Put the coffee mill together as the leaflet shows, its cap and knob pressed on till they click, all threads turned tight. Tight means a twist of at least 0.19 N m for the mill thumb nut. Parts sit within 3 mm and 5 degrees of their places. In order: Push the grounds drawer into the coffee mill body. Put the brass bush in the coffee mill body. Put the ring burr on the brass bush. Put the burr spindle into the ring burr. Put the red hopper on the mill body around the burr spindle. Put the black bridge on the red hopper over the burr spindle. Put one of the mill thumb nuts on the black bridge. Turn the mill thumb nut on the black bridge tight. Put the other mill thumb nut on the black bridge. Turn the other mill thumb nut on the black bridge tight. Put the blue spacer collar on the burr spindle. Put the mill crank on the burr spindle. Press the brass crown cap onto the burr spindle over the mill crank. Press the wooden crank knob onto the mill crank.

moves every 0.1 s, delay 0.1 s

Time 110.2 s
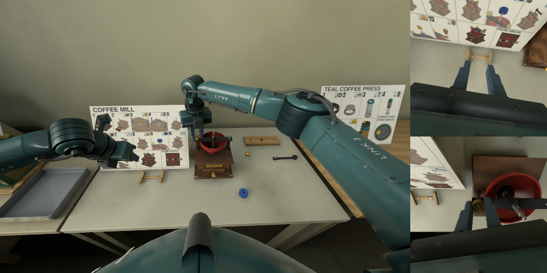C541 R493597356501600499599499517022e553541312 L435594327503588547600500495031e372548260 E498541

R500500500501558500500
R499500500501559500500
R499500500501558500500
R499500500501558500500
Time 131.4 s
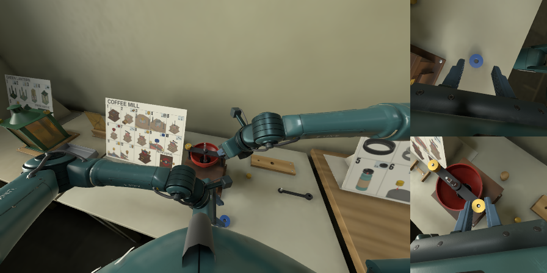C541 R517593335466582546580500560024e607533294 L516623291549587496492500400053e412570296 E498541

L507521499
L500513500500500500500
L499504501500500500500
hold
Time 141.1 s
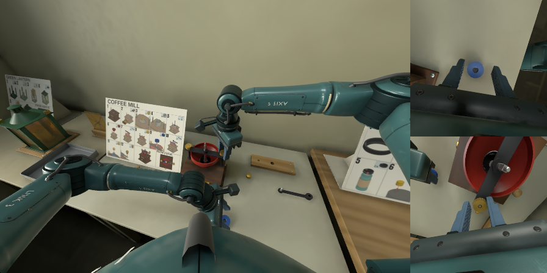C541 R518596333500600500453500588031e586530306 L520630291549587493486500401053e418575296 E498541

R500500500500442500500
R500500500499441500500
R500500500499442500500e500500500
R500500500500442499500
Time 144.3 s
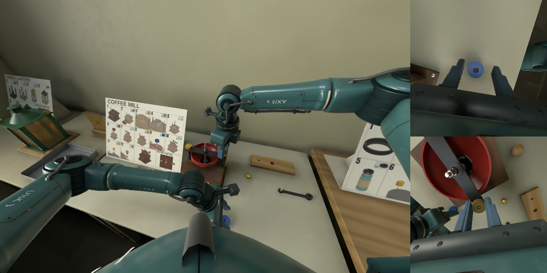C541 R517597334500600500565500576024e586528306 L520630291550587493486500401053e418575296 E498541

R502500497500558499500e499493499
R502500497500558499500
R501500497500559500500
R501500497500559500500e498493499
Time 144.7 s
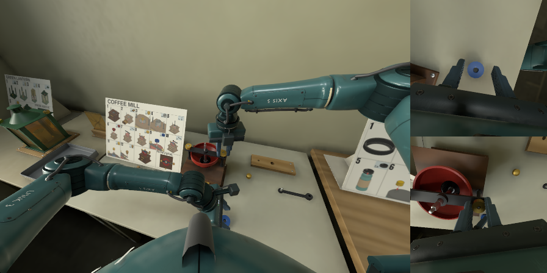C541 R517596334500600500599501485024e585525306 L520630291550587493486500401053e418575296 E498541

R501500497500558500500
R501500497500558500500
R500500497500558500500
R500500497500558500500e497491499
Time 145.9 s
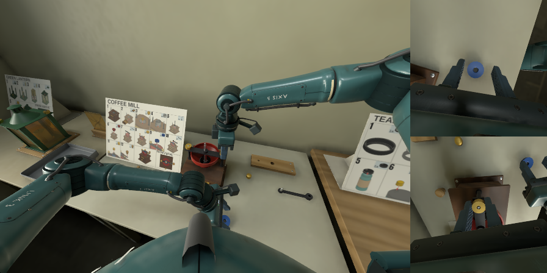C541 R517597333500600500488500401028e584520305 L520630291550587493486500401053e418575296 E498541

hold
R500500501500496500500
R500500500500475500500
R500500500500453500500
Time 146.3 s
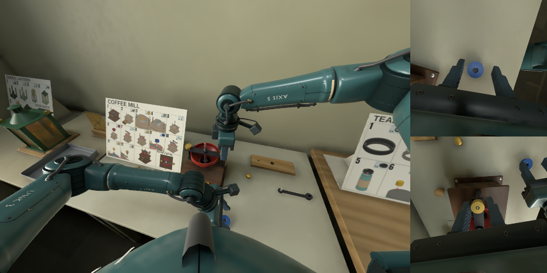C541 R517597333500600500491500400031e584520305 L520630291550587493486500401053e418575296 E498541

R500500500500443500500
R500500500499441500500
R500500500499441500500
R500500501500441500500e501503500
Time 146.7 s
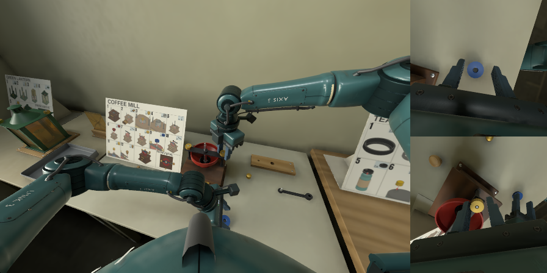C541 R517597333500600500573500432031e585525306 L520630291550587493486500401053e418575296 E498541

R499500500500442500500
R499500499500442500500
R500500500499441500500
R501500501499442499500
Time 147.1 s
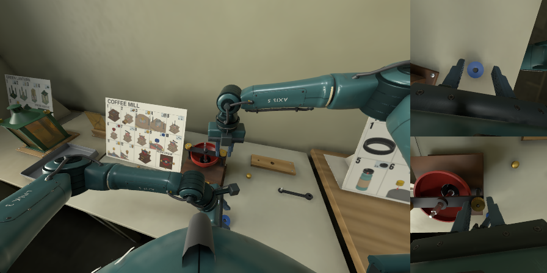C541 R517596333500600500600500503031e586526306 L520630291550587493486500401053e418574297 E498541

R500500500500442500500
R500500499500441500500e501502500
R500500500500441500500
R500500500499441500500
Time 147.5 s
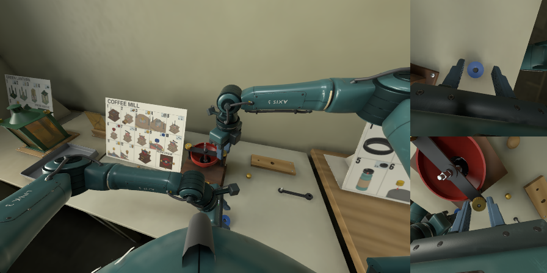C541 R518596333500600500560500580031e586528306 L520630291550587493486500401053e418574297 E498541

R500500500499441500500
R500500501500442500500
R500500500500442500500e501502500
R500500500500441499500
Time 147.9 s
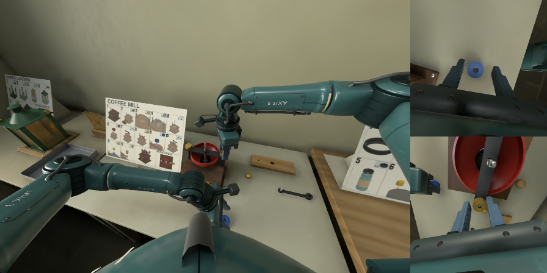C541 R518596333500600500475500597031e587530306 L520630291550587493486500401053e418575296 E498541

R500500500500442499500
R499501500499442500500
R500500500499441500500
R500500500499441500500e500500500
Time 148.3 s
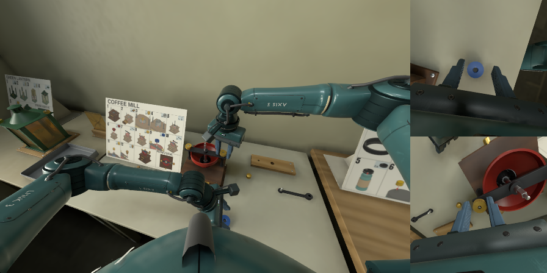C541 R517597333500600500409500541031e587532306 L520630291550587493486500401053e418575296 E498541

R500500500499442499500
R500500500500442499500
R500500500500442500500
R500500500499446500483
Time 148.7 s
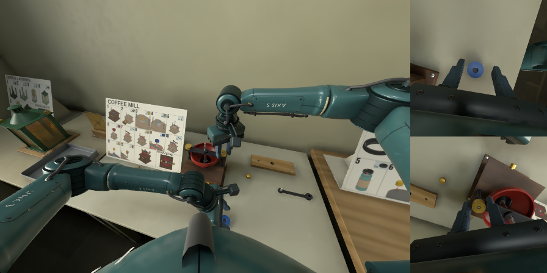C541 R517597333500600500412500453031e587533307 L520630291550587493486500401053e418575296 E498541

R500500500500466500500
R499500500500488500500
hold
R499500499500504500500
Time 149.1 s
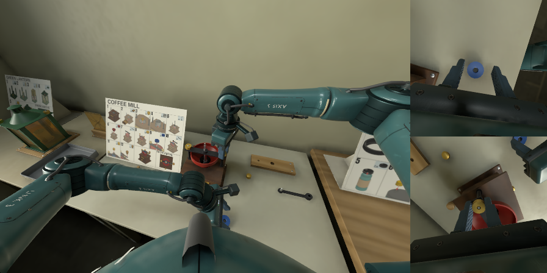C541 R518597333500600500447500415023e587534306 L520630291549587493486500401053e418575296 E498541

R499500499500525500500
R499500499500548500500e499496500
R499500500501558500500
R499500500501559500500
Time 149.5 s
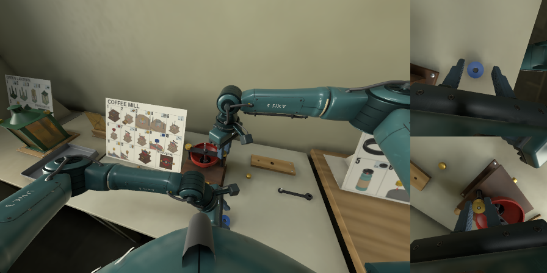C541 R518597333500600500413500450023e587533307 L520630291549587493486500401053e418575296 E498541

R500500500501558500500e501495499
R500500500501559500500
R501500500501558500500
R501500500501558501500
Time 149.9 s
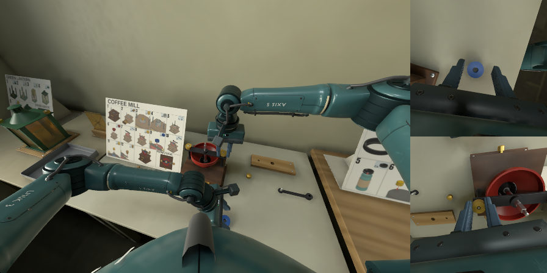C541 R517597333500600500404500526023e587532307 L520630291550587493486500401053e418575296 E498541

R501500500501559501500e501495499
R502500500500559500500
R502500499500559500500
R502500499500558500500
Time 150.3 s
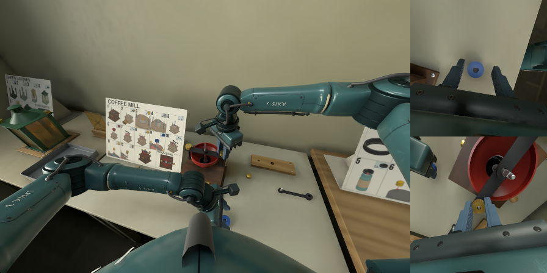C541 R517597333500600500460500592023e586530306 L520630291550587493486500401053e418575296 E498541

R502500499500558500500e500494499
R502500498500559500500
R502500498500559499500
R502500498500559499500
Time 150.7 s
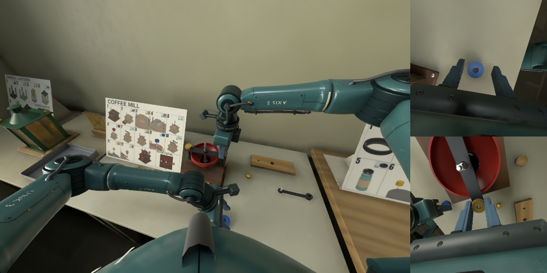C541 R517597334499600500547500588022e586529306 L520630291550587493486500401053e418575296 E498541

R502500498500558500500e499493499
R501500497500558500500
R501500497500559500500
R501500497500559500500
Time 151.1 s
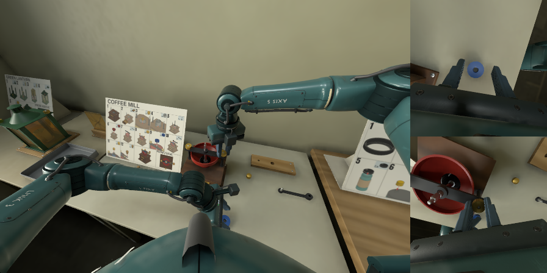C541 R517597334499600500598500519022e586526306 L520630291550587493486500401053e418575296 E498541

R501500497500559500500
R501500497500559500500e498492499
R501500497500558500500
R501500497500558500500
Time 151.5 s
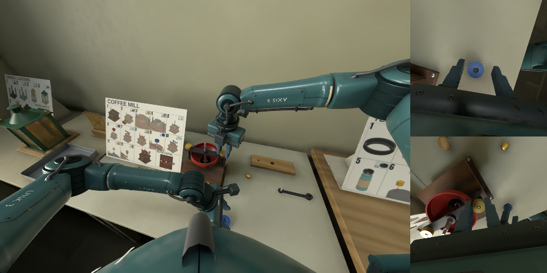C541 R517597334500600500576500434022e585524306 L520630291550587493486500401053e418575296 E498541

R501500498500558500500
R501500498501555500500
R501500498501534500500
R501500498500511500500
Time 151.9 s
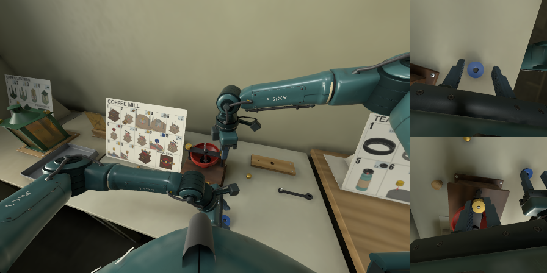C541 R517597334500600500492500400022e584521305 L520630291550587493486500401053e418575296 E498541

hold
R501500498500500500500
hold
hold
R501500498500499500510
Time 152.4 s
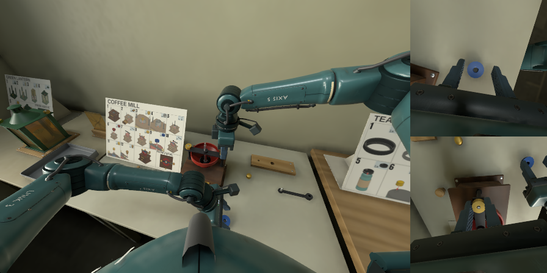C541 R517597334500600500488500401022e584521305 L520630291550587493486500401053e418575296 E498541

R501500498500499500509
hold
hold
R499500501500496500500 L500500500
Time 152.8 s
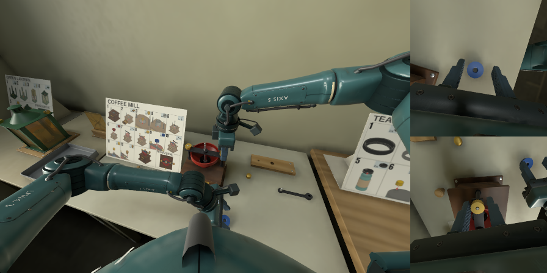C541 R518597333500600500488500401031e584521305 L520630291550587493486500401053e418575296 E498541

R499500500500475500500e500500500
R500500500499453499500
R500500500499444499500
R500500500499442500500
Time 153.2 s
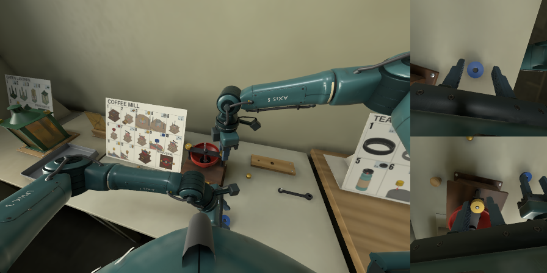C541 R517597333500600500536500407031e584523306 L520630291549587493486500401053e418575297 E498541

R500500500500441500500
R500500500500441500500
R500500500499441500500e501503500
R500500500499442500500
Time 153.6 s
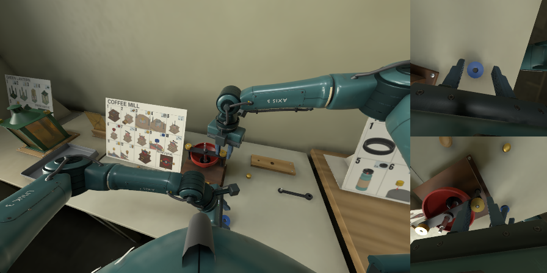C541 R517597333500600500595500470031e585526306 L520630291550587493486500401053e418575297 E498541

R500500500500441500500
R500500500500441500500
R500500500499442500500
R500500500499442500500
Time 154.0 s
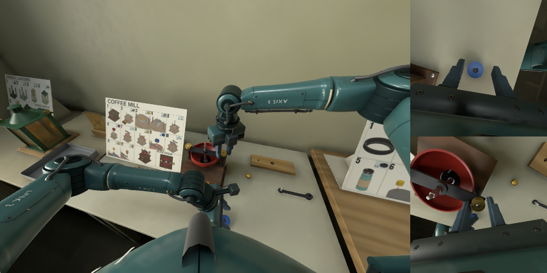C541 R517597333500600500583500556031e586528306 L520630291550587493486500401053e418574297 E498541

R500500500500442500500e501502500
R500500500500441500500
R500500500500441500500
R500501500499442500500
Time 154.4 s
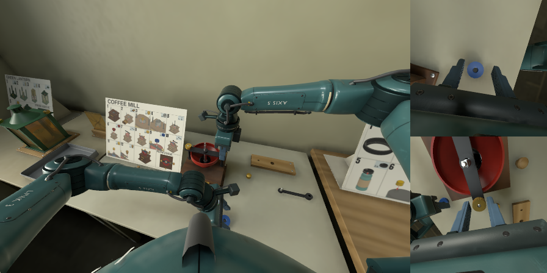C541 R517597333500600500519500598031e586529306 L520630291550587493486500401053e418575297 E498541

R500500500499442499500
R500500500500442499500e498501501
R499500500500441500500
R500500500499441500500
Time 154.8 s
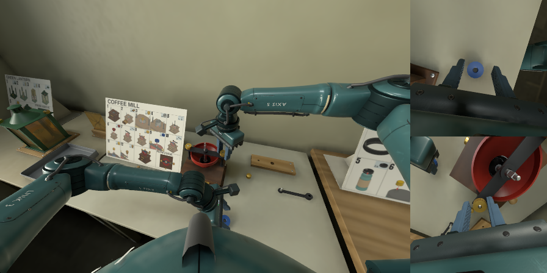C541 R518597333500600500435500576031e587531306 L520630291550587493486500401053e418575296 E498541

R500500500499442500500
R500500500499442500500
R500500500500442500500e500500500
R500500501500442500500
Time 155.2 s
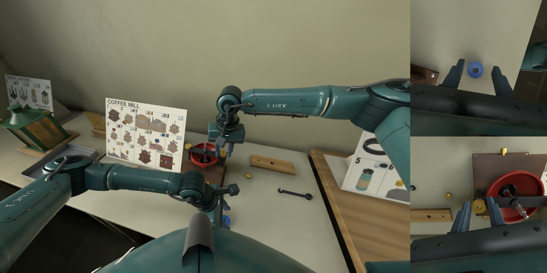C541 R517597333500600500400500496031e587533307 L520630291549587493486500401053e418575296 E498541

R500500500500441499500
R500500500500445499482
R500500500500466500500
hold
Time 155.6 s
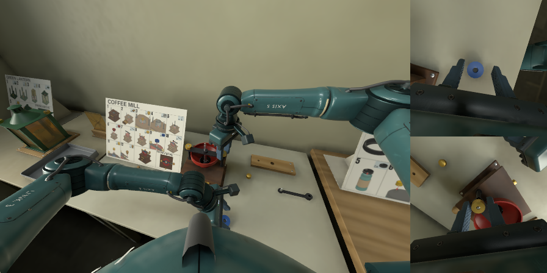C541 R517597333500600500444500417031e587534306 L520630291550587493486500401053e418575296 E498541

hold
hold
R499500499499500500500
R499500499499504500500
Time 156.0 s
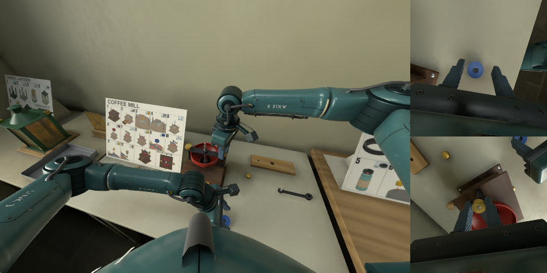C541 R518597333500600501447500416024e587534306 L520630291549587493486500401053e418575296 E498541

R499500499500525500500
R499500499500547500500e499496500
R500500499500557500500
R500500499501558500500
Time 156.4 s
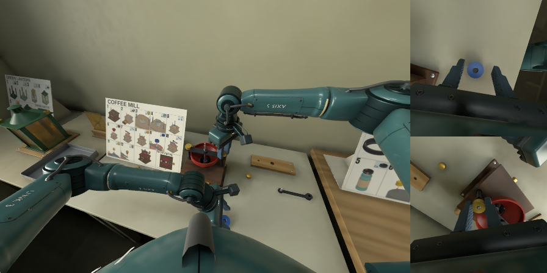C541 R517597333500600500419500441024e587533306 L520630291549587493486500401053e418575296 E498541

R500500500501559500500
R500500500501559500500e498494500
R501500500501559500500
R501500500501559500500
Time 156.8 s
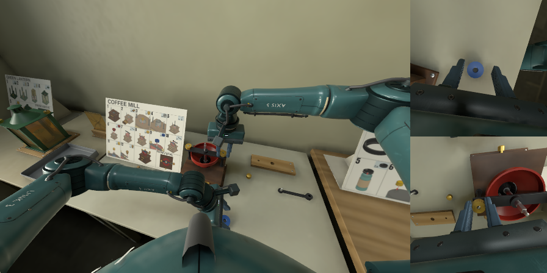C541 R517597333500600500403500526024e586532307 L520630291550587493486500401053e418575296 E498541

R501500499501558500500
R501500499501559500500
R502500499501559500500e501495499
R502500499501558501500
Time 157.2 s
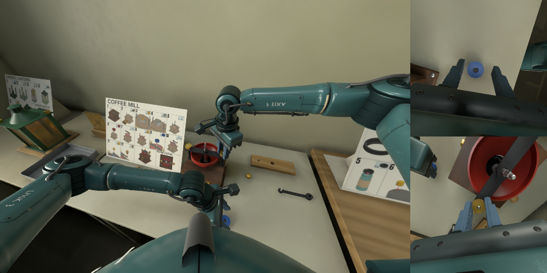C541 R517597333500600500471500596024e586530306 L520630291550587493486500401053e418575296 E498541

R502500498501558500500
R502500498500559500500e500494499
R502500498500559500500
R502500497500558500500
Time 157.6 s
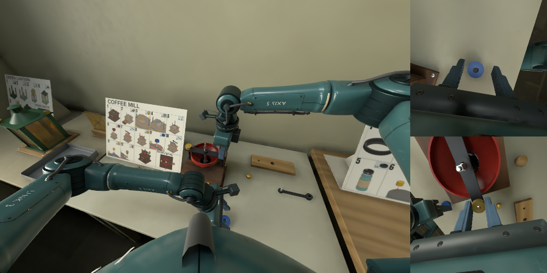C541 R517597334499600500547500588024e586529306 L520630291550587493486500401053e418575296 E498541

R502500497500558499500
R502500497500559499500
R502500497500559500500e499493499
R501500497500558500500
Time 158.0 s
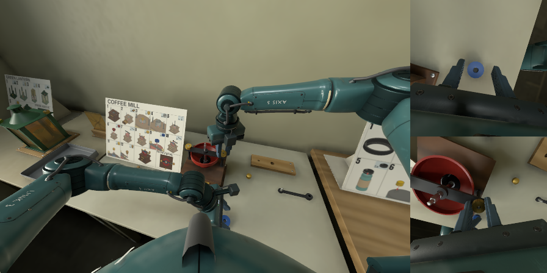C541 R517597334500600501600500507024e586526306 L520630291550587493486500401053e418575296 E498541

R501500497499559500500
R501500497499558500500
R501500497500558500500e498492499
R500500497500559500500
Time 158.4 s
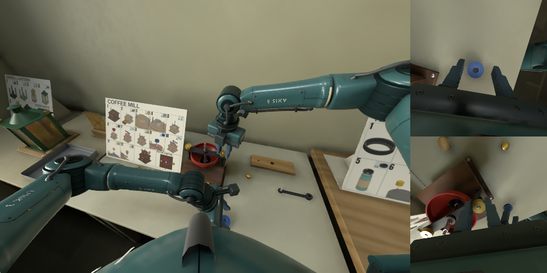C541 R517597334500600500576500435024e585525306 L520630291550587493486500401053e418575296 E498541

R500500497500558500500
R500500497500554500500
R500500498500533500500
R500500498500512500500
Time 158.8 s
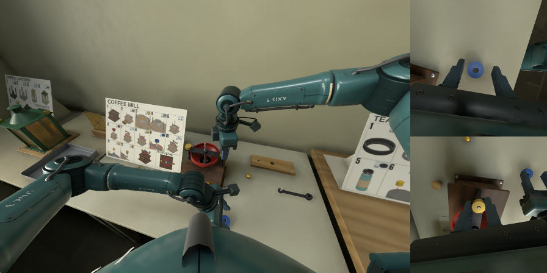C541 R517597334500600500492500400024e584522305 L520630291550587493486500401053e418575296 E498541

hold
hold
R500500498500499500510
R500500498500499500507
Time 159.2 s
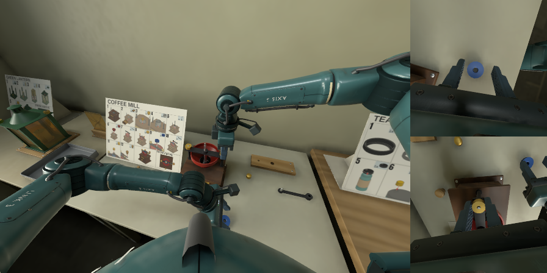C541 R517597334500600500488500401024e584522305 L520630291550587493486500401053e418575296 E498541

hold
hold
R500500501500496500500
R500500500500475500500
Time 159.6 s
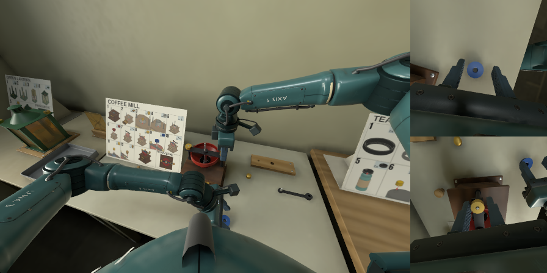C541 R517597333500600500489500401031e584522306 L520630291550587493486500401053e418575296 E498541

R500500500500453500500e502503500
R500500500500444500500
R499500500500442500500
R500500500499441500500
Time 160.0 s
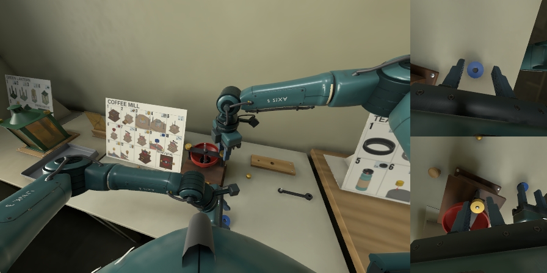C541 R517597333500600500545500411031e585523306 L520630291550587493486500401053e418575296 E498541

R500500500499442500500
R500500501500442500500
R500500500500442500500e501502500
R500500500499442500500
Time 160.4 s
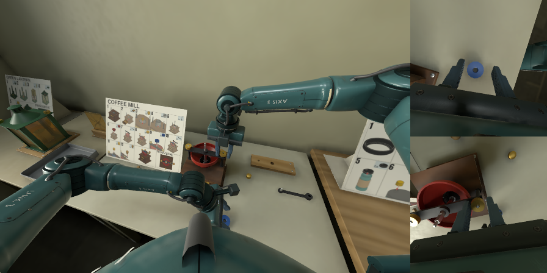C541 R517597333500600500598500480031e586527306 L520630291550587493486500401053e418575296 E498541

R500500500499442500500
R500500500500442500500
R500500500500442500500
R500500500500442499500
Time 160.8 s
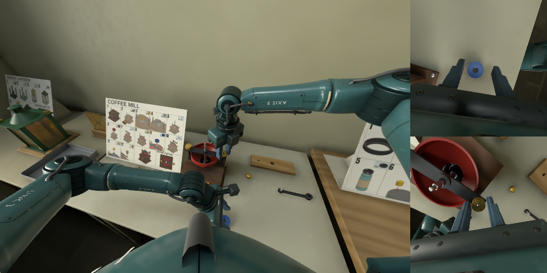C541 R517597333500600500577500564031e586528306 L520630291549587493486500401053e418575296 E498541

R500500500500442500500e500501500
R500500500499442500500
R500500500499442500500
R499500500500441500500
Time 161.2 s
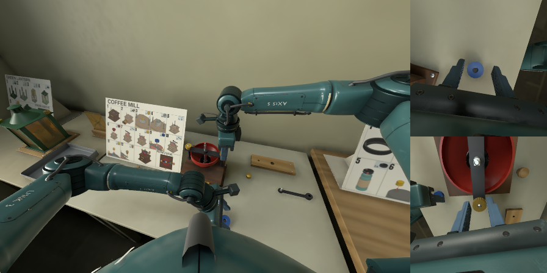C541 R518597333500600500499500600031e586530306 L520630291550587493486500401053e418575296 E498541

R500500500500442500500
R500500500499442499500
R500500500499442499500e498501501
R500500500500442500500
